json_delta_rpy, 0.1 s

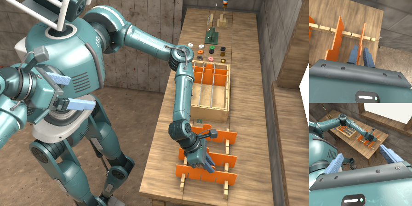R 273 -244 541, 36 73 -58, 90 -43 1, 110. L 579 25 97, 57 15 -81, 25 -97 0, 18. Base. Camera 694 -680 1031, -32 67 -67, 90 44 0

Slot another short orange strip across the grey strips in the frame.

{"left": {"position": {"x": 0.8, "y": 0.0, "z": -3.1}, "grip": 0.13}}
